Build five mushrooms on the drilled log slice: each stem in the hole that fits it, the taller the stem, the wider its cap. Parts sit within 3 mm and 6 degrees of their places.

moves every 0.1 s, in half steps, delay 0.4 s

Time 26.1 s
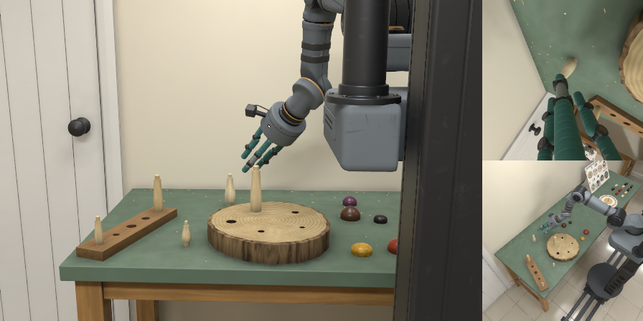C513 R512582593453571553547571448038e549474533

R485508509
R468518523
R452526532
R451528536
R454526530
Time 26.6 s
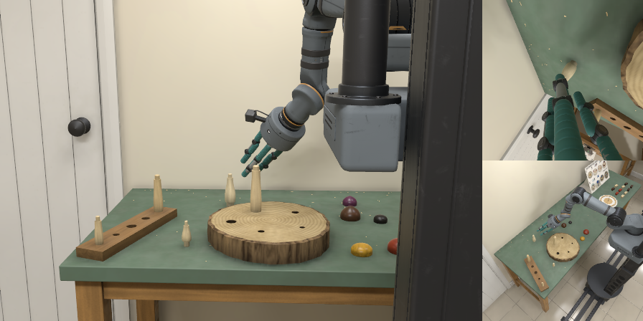C513 R511583593452570553548571448038e549476534

R464522525
R478518520
R487512513500500500462
R495506506
R498504502
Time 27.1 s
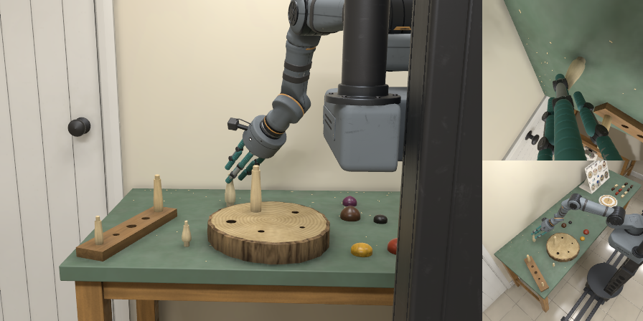C513 R499591602452571552548571448038e542488535

hold
hold
hold
hold
hold
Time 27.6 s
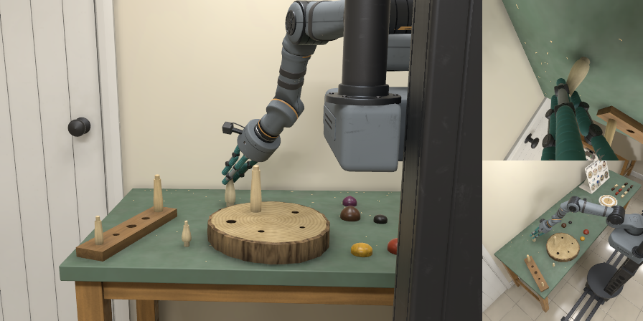C513 R497593604452571552548571448022e541491535

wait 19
R501482490
R500462478
R500448452
R502446428500502500500
R503448411
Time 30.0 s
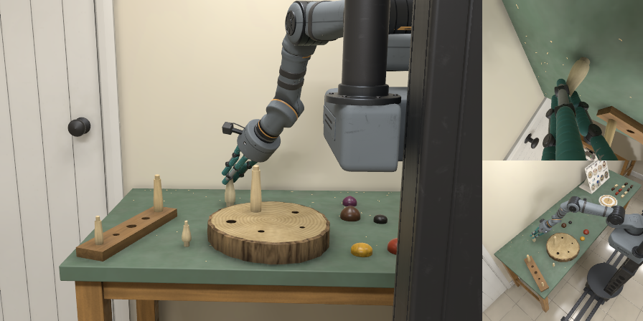C513 R497592603452571552548571448021e541489535

R502452404
R502458402e484438451
R504464399498502500500
R503472393
R503480391500502498500
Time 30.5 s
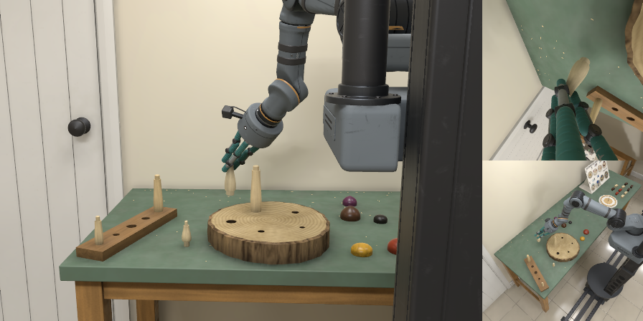C513 R497579587453570553547571448021e538473529

R503492393
R504506395500502500500
R502522405
R502532420500502500500
R501536442
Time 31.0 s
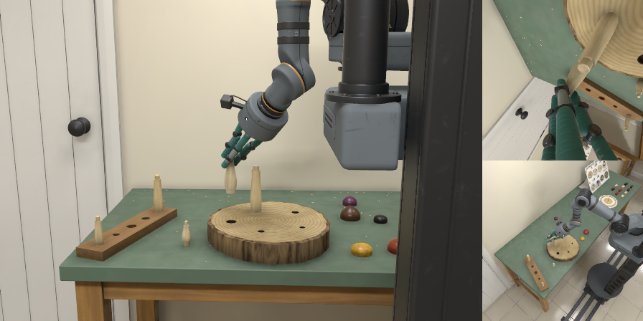C513 R498571559454570554547571447021e533460516

R501534462
R500522480
hold
hold
hold
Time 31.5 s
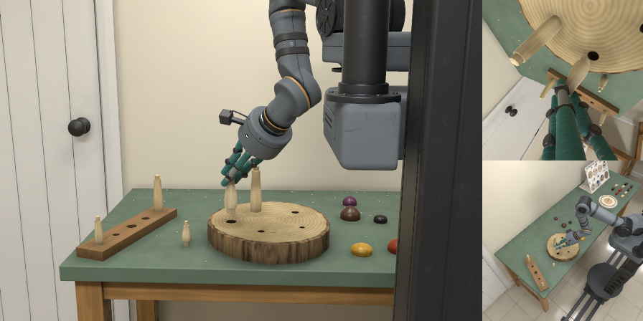C513 R498577538454570555546571447021e528467511

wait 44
R502502500
R502506500
R500510502
R500510500
R500510500
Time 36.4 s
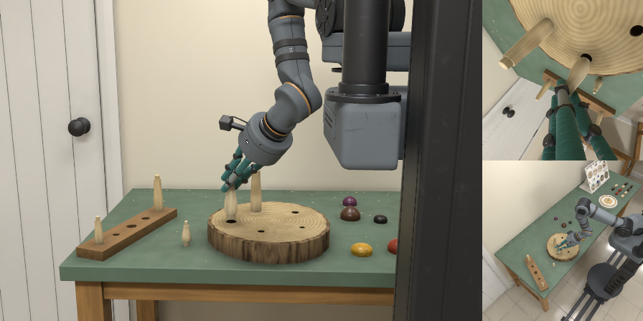C513 R499579537455570555546571447021e527470511

R500510500
R500512500
R500512500
R500510500
R500510500
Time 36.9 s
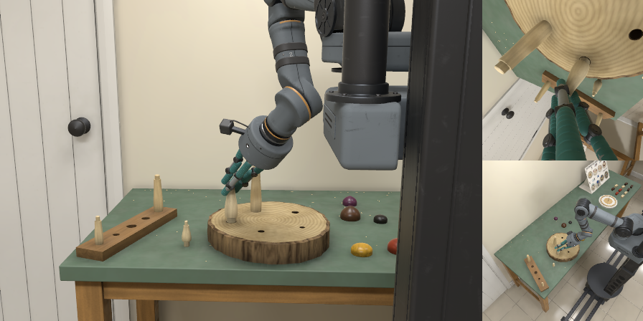C513 R499581537455570555546571447021e527473512

R500510500
R500510500
hold
R500500500
hold
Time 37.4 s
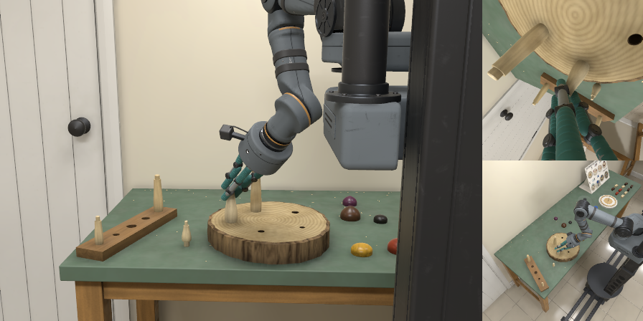C513 R499584537454570555546571447021e527476513

hold
hold
hold
hold
hold
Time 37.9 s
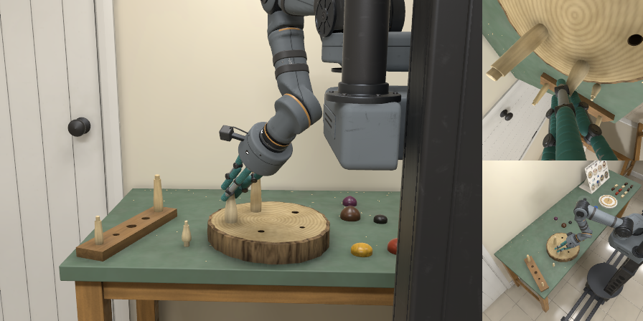C513 R499584537454570555546571447021e527476513

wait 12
R500502500500500500517
hold
R500500500
hold
hold
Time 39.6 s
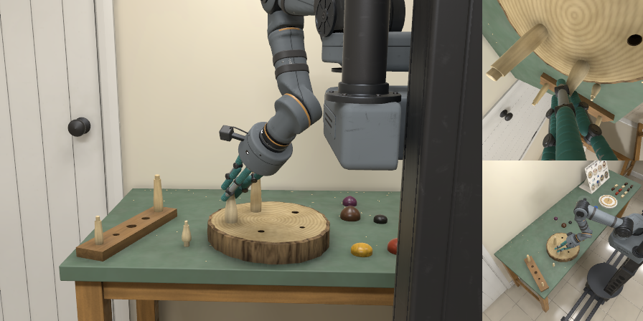C513 R499584537455570555546571447021e527476513

hold
R500494500
R500476500
R498462498500502500500
R492456497498506498500
R477460492494512496496
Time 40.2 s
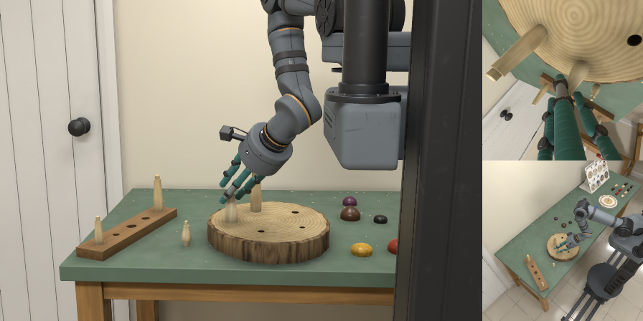C513 R499584537455570555546571447038e527476513

R455470486492518495500
R442488481490524495500
R442512479489526493500
R454536482489526493500
R471554488490526495500
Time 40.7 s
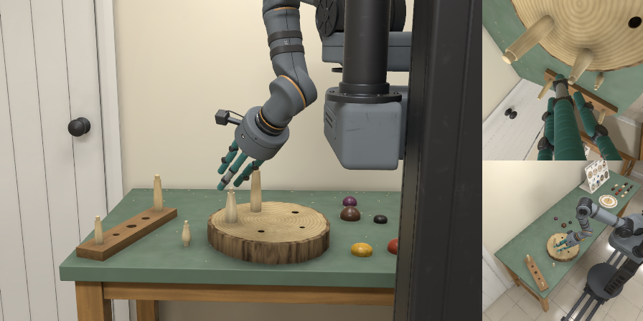C513 R496575536459573555543569442037e519462502

R485558493492522495500
R496550496494516495500
R500536498496510496500
R502518500
hold
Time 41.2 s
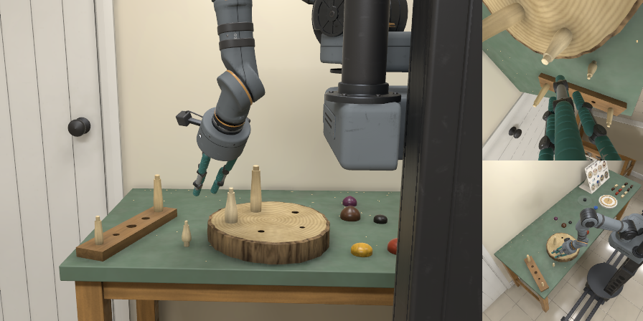C513 R484581532474579555533561428034e504463490

hold
hold
R486510495
R469520488
R459532485
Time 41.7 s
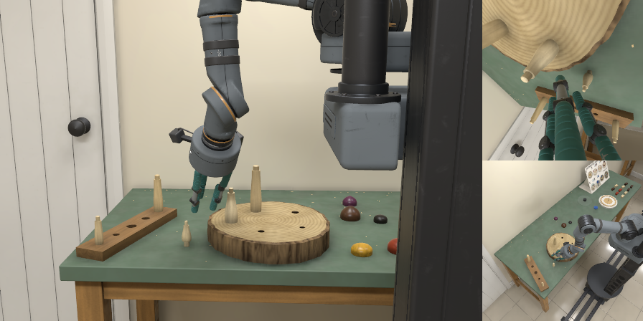C513 R484589531481582554528557423034e499469489

R459538487500502500500
R469538492
R482534499
R492526505
R498518504500498500466
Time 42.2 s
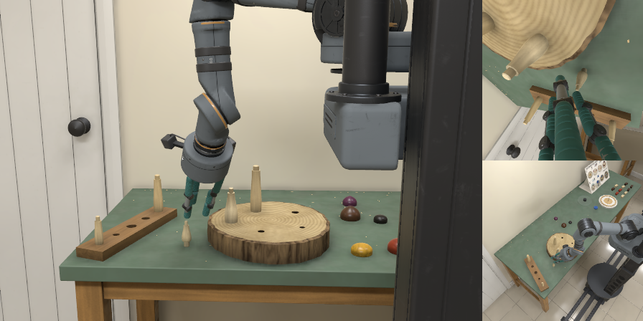C513 R478593529481582554528557423034e495473486

R498510502
R498504500500500502500
R500500500
hold
hold
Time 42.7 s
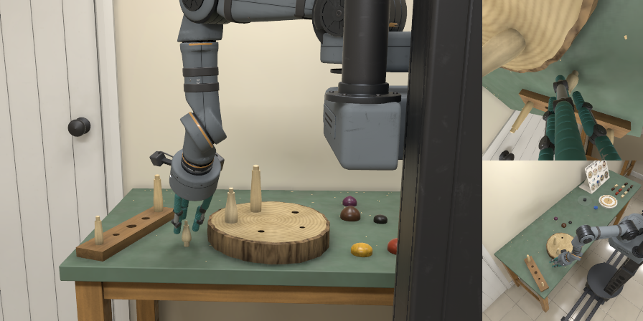C513 R474601529481582554528557423034e492481485

hold
hold
hold
hold
hold
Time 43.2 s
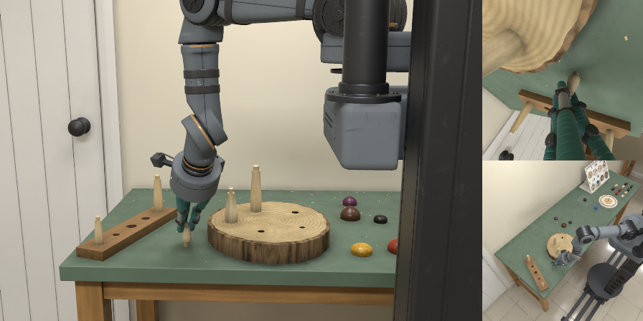C513 R474601529481582554527558423013e492482485

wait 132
R500482500498498500500
R504460500498496498500
R516440499498492498500
R530428496496488498500
R550430492494486496500
R569440490494484496500
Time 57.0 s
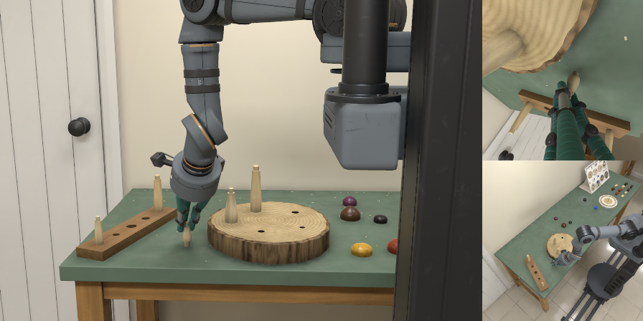C513 R473600529480582554528557423012e492481485

R583456489494482496500
R591472487492480497500
R593494486492480497500e587484557
R591510485492482499500e597504552
R579526484494484498500e588522547
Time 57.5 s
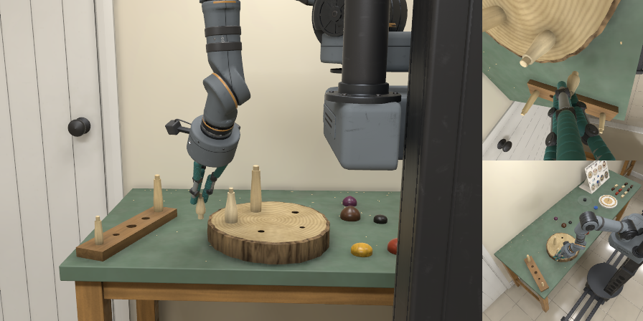C513 R484583527477584549538554425012e502461489

R563536487496488498500e571530538
R544538492496492498500e552534526
R530532498496494498500
R516516499
R506506500e508504495
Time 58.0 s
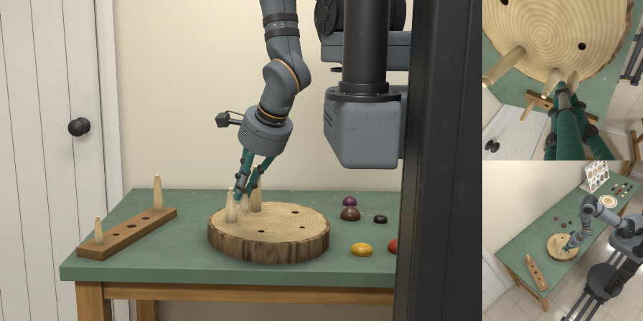C513 R507582523471587539551549429012e525459502

Re501498490
hold
R500500500
hold
hold
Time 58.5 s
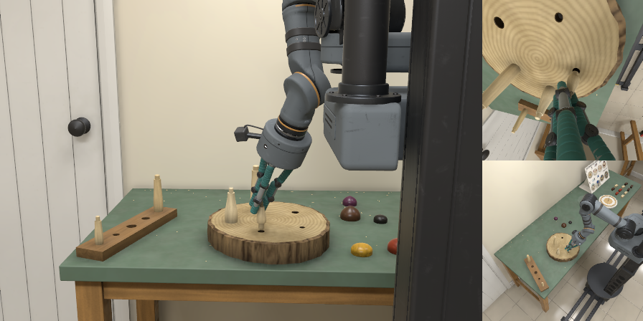C513 R514588522470589535555546430012e534465507

hold
hold
hold
hold
hold
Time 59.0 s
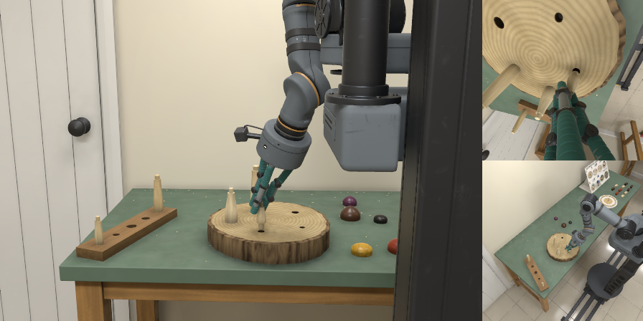C513 R514588522470589535555546430012e534465506

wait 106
R500502500
R500504500
R500506500
R500510500
R500512500
R500512500
R500510500
